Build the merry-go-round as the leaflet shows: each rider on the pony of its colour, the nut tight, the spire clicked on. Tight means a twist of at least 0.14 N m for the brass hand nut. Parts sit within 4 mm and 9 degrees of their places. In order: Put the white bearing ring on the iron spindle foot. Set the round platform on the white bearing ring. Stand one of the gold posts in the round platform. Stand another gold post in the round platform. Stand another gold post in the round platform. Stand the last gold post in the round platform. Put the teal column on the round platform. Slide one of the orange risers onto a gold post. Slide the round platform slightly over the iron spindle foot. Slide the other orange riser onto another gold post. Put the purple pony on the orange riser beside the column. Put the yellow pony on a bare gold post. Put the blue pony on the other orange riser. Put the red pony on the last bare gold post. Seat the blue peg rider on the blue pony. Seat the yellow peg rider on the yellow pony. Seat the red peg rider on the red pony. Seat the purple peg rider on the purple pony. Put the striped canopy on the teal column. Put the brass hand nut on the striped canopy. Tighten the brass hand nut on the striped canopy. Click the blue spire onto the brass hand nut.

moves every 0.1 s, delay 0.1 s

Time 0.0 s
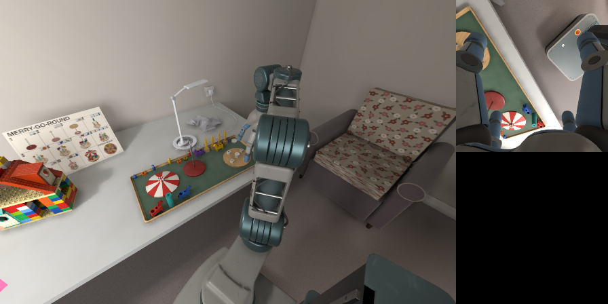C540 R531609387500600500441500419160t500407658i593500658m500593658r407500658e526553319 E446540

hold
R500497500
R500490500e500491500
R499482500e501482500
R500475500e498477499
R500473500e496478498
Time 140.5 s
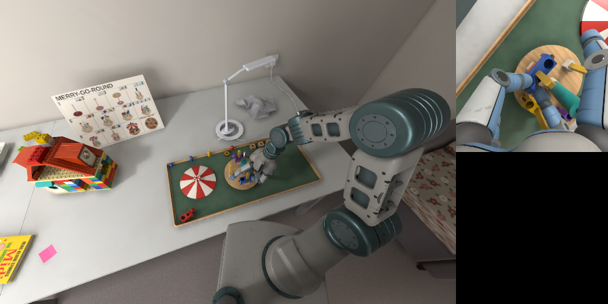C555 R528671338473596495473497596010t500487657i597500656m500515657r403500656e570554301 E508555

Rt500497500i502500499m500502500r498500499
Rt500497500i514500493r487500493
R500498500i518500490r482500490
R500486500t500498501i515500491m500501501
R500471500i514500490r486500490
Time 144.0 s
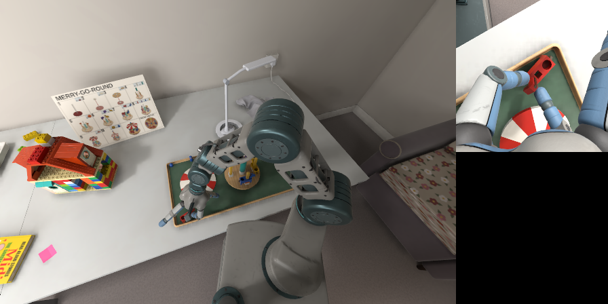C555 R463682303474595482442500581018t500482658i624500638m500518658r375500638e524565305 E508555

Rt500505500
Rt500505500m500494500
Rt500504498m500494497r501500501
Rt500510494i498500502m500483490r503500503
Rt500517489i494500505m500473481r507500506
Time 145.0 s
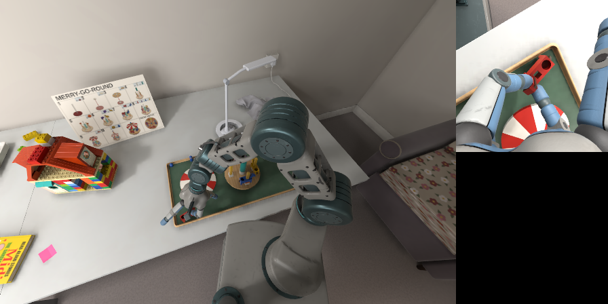C555 R464679304474595483444500583004t500488657i614500646m500512657r386500646e526563305 E508555

R519474516500524494500i493500505r507500505
R522478520501529494500i493500505r507500505
R524482521501531494500
R524483521501532495500i499500501r501500501
R524483520501531496500i503500498r497500498
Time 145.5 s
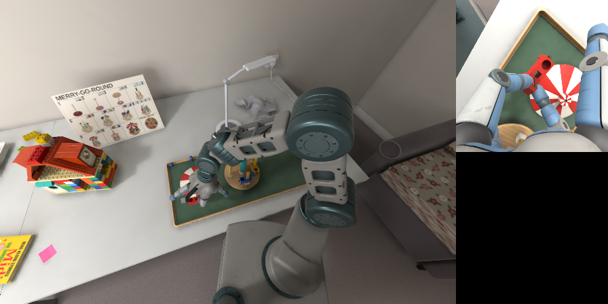C555 R476665315478598497495502600004t500488657i605500653m500512657r395500653e542554300 E508555

R524483521502531497500
R524484521502532497500
R524484521503532498500
R524483521503531499500
R524483521503531501500
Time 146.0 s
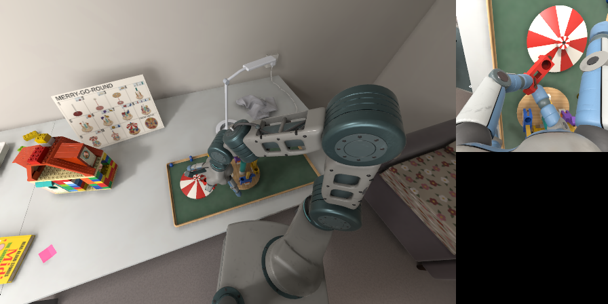C555 R488657325484598511547498588004t500488657i609500651m500512657r392500651e551551296 E508555

R524484521504531502500
R523484520504531503500
R523484520504531503500
R522487519505529504500
R519492517504524504500e508501491
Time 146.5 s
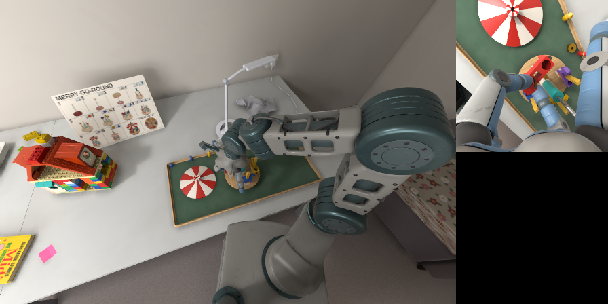C555 R501648337489596525589498546004t500488657i609500651m500512657r391500651e562549291 E508555

R512504510503515502500
R505514503
R500512501501501500500
R500504500500500500500
hold
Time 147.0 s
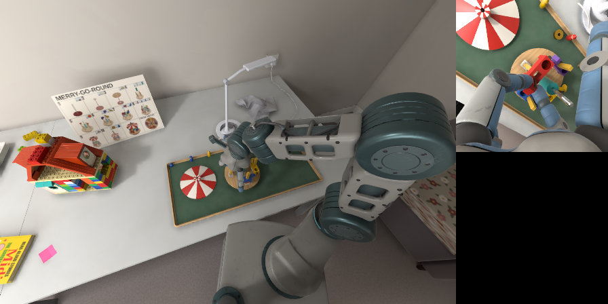C555 R506651341491595531596500528004t500488657i609500651m500512657r391500651e562549289 E508555

hold
R499501500
R499502500
R499504501501501500500
R499506501
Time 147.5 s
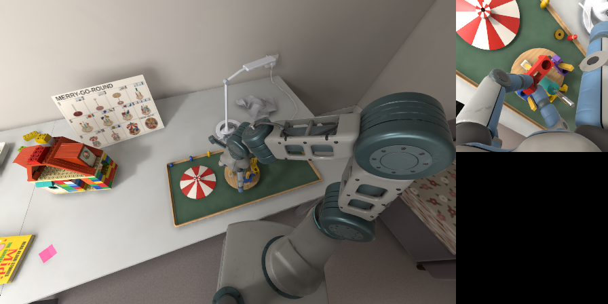C555 R505652341491595531596500528004t500488657i609500651m500512657r391500651e562550290 E508555

R499506500
R500505499
R500505500
R500503500
R500501500
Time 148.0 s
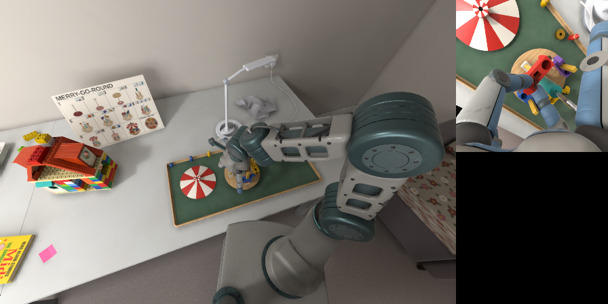C555 R505655341492595532596499528004t500488657i609500651m500512657r391500651e559550291 E508555

hold
hold
R500510500
R500521500
R501527500
R501528500
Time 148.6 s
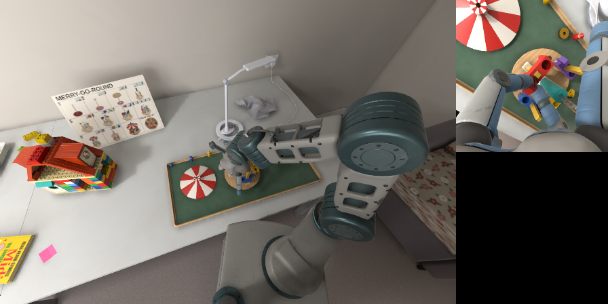C555 R505661341492595531596499528004t500488657i609500651m500512657r391500651e557551292 E508555

R501527500500500500500
R500524500
R500517499
R501510499
R500505499500500500500
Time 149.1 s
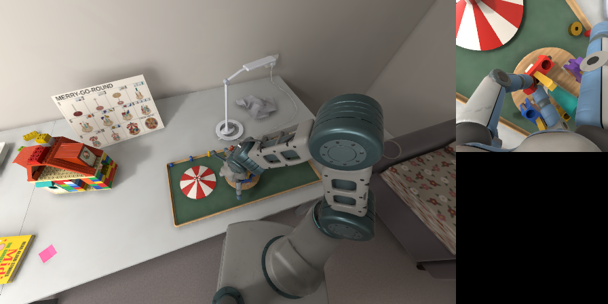C555 R505673341492595531596499528004t500488657i609500651m500512657r391500651e548555297 E508555

R500501500
hold
hold
Rt500513493m500477486
Rt500505498m500492496
Rt500499500m500501500
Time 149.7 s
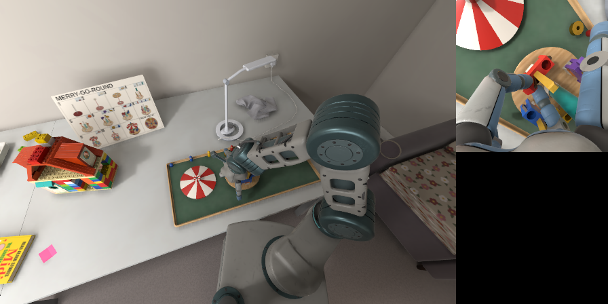C555 R505674341492595531596499528004t500488657i609500651m500512657r391500651e548556297 E508555

Rt500497500m500503500
Rt500495499m500504499
hold
Rt500498500i502500499m500503500r498500499
Rt500499501i507500495m500503500r493500495
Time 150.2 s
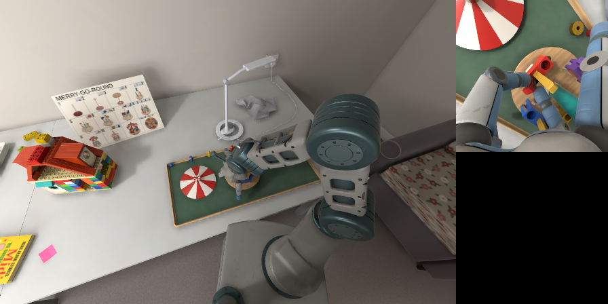C555 R505674341492595531596499528014t500483656i609500651m500516657r391500651e548556297 E508555

R500498500t500499501i510500492r490500492
R500487500i510500492r490500492
R500474500i509500492r491500492
R499462500
R496458503499498499500i504500496r495500496
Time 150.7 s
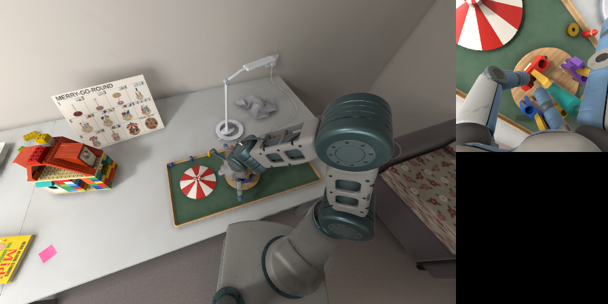C555 R505668341492595531596499528018t500482657i619500642m500519657r381500642e552553295 E508555

R484467510496493495500i503500498
R470481519494487491500
R460499524493483489500
R459511524492482490500
R459517524492482491500
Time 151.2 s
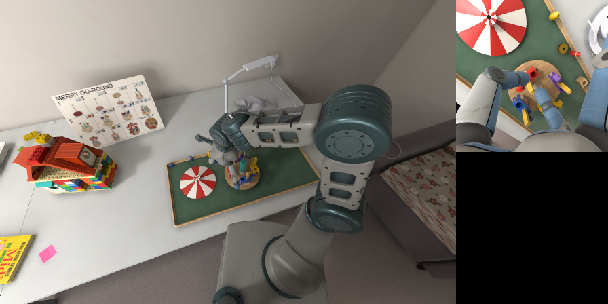C555 R494655347498597523589492544018t500482657i624500638m500519657r376500638e547553300 E508555

R459518525492482492500
R459518525491482492500
R460517525491482493500
R460517524491482494500
R460518524490482494500
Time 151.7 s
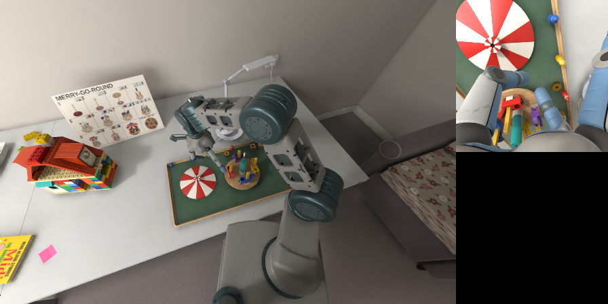C555 R472664360509599506567489574018t500482657i624500638m500519657r376500638e519567319 E508555

R461520524490482495500
R464522522491484497500
R476523515494489498500
R488522507498495499500e483527508
R496514503500498500500e496514502
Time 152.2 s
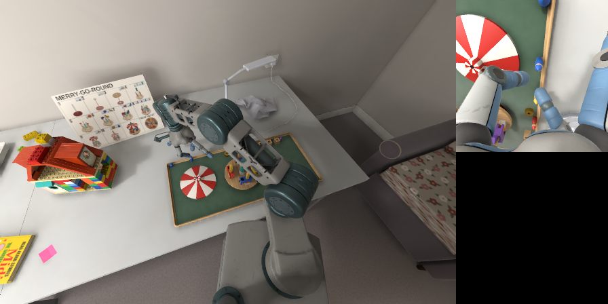C555 R454675371518598492541500591018t500482657i624500638m500519657r376500638e494587333 E508555

hold
hold
hold
R500505500
R500511500500501501500
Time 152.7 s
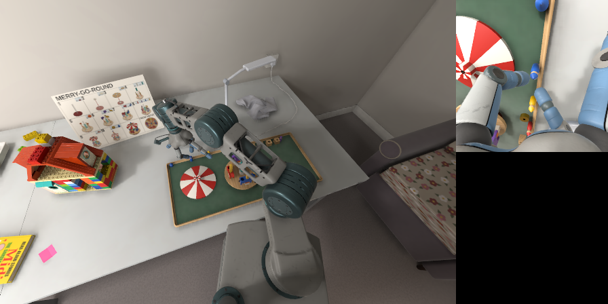C555 R453679372518598492539500592018t500482657i624500638m500519657r376500638e493591334 E508555

R501514500
R501513500501500501500
R501513500
R500512500
R501507501
